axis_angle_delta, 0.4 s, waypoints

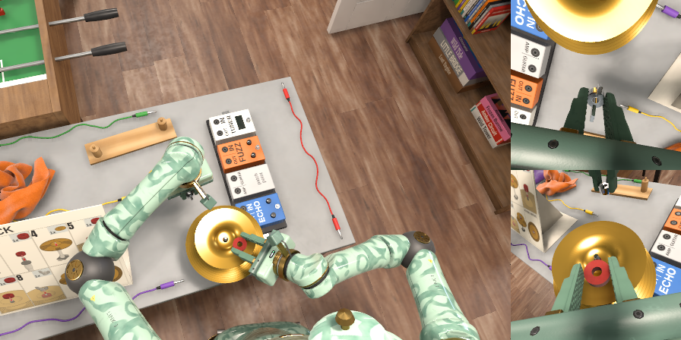R 366 108 208, 48 67 -57, 81 -58 0, 33. L 504 228 209, 0 0 -100, -36 93 0, 21. Base. Camera 167 177 1204, 36 -11 -93, -9 -99 8

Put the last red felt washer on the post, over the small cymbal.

right position: 2.1 2.9 -1.2; rotation: -0.40 -0.60 0.69 0.7; gripper: 2.3
left position: 0.0 0.0 0.0; gripper: 0.0
base: 0.0 0.0 0.0
